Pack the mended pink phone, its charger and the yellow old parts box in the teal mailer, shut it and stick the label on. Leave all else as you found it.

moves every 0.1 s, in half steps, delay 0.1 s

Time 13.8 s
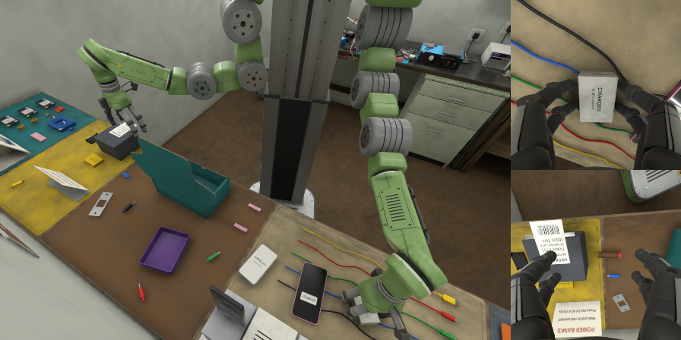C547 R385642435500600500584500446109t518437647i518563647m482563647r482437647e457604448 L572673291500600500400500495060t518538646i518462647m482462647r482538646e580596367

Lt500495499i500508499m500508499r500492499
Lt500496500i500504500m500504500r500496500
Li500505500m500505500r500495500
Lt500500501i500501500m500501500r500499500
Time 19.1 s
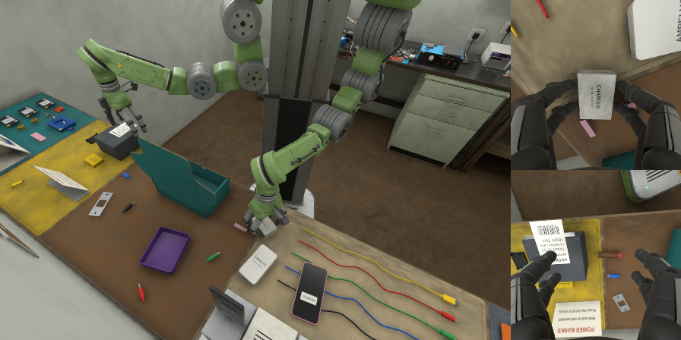C547 R385642435500600500584500446109t518437647i518563647m482563647r482437647e457604448 L510672351500600500417500444059t518538647i518462647m482462647r482537647e561617407

L501498502
hold
Lt500497500i500503500m500503500r500497500
Lt500492500i500508500m500508500r500491500
Lt500498500i500503500m500503500r500497500
Lt500494499i500509498m500509498r500491498
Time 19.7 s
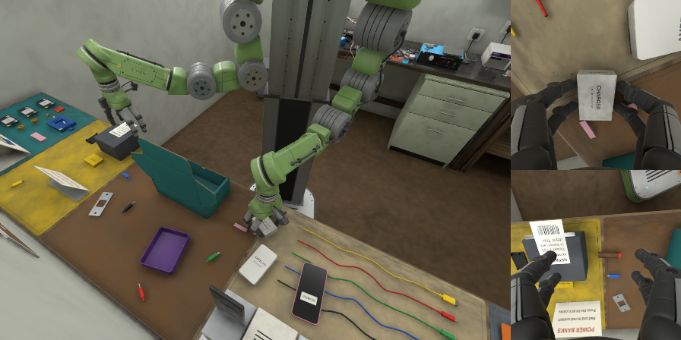C547 R385642435500600500584500446109t518437647i518563647m482563647r482437647e457604448 L510673351500600500417500444053t518534647i518465647m482465647r482535647e562617407

Lt500496500i500504500m500504500r500496500
Lt500495500i500505500m500505500r500496500
Lt500498500m500504500r500496500
Lt500494498i500511497m500511497r500489497
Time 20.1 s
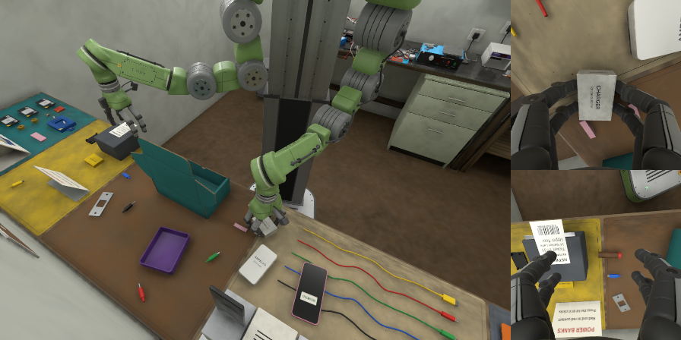C547 R385642435500600500584500446109t518437647i518563647m482563647r482437647e457604448 L509673351500600500417500444045t518530647i518469647m482469647r482530647e562617407

Lt500489497i500517495m500517495r500483495
Lr500482495
L503496501
L503484501
L503468501
L501444502
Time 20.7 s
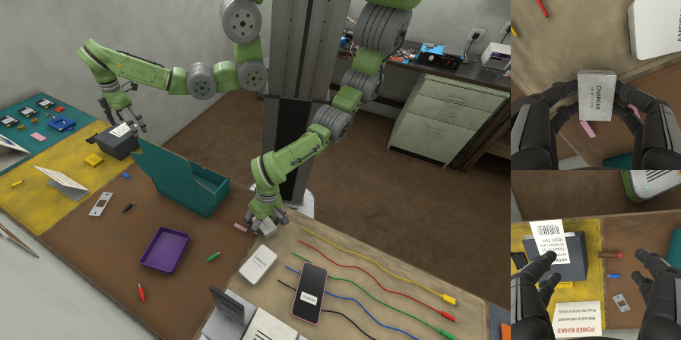C547 R385642435500600500584500446109t518437647i518563647m482563647r482437647e457604448 L510672351500600500417500444042t518530646i518471646m482471646r482529646e562617407

L498426505
L480420518500494500500
L462426534502486499500
L441448550502480499500
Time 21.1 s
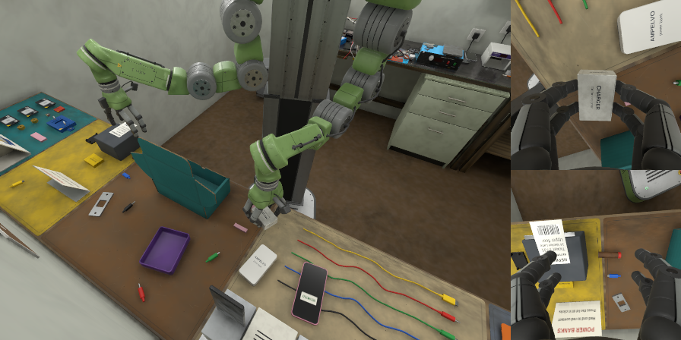C547 R385642435500600500584500446109t518437647i518563647m482563647r482437647e457604448 L508658352500600500418500443042t518530646i518471646m482471646r482529646e560611407

L427472562502476499500
L420482568502478499500
L421484569501482502500
L420484568499484503500
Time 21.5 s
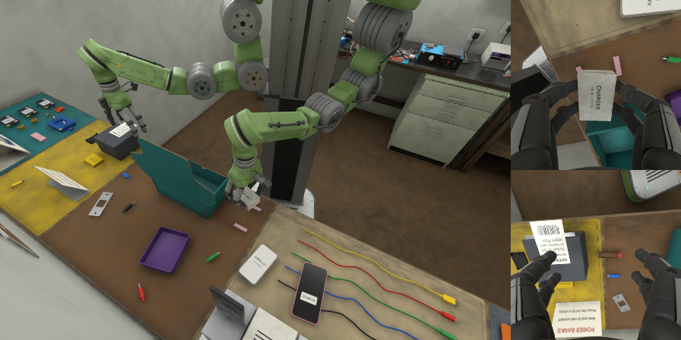C547 R385642435500600500584500446109t518437647i518563647m482563647r482437647e457604448 L495651362501600500427501432042t518530646i518471646m482471646r482529646e552607409

L420486566499484503500
L413490558499482503500
L408498549501482502500
L405504539501482502500
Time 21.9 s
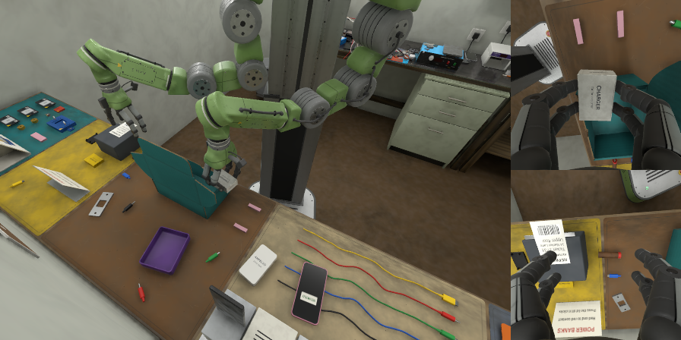C547 R385642435500600500584500446109t518437647i518563647m482563647r482437647e457604448 L475648377500600500437500422042t518530646i518471646m482471646r482529646e541605412

L407508529499482503500
L423508521499484503500
L447506515499488503500
L476502506
